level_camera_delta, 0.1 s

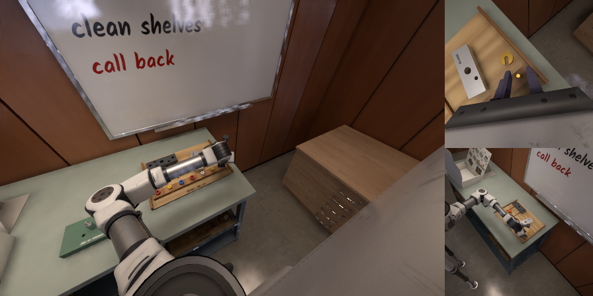R -4 565 521, 0 82 57, 100 0 -1, 31. Base. Camera 634, 0 68 74, 100 0 0

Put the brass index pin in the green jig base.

R500500500500500500469
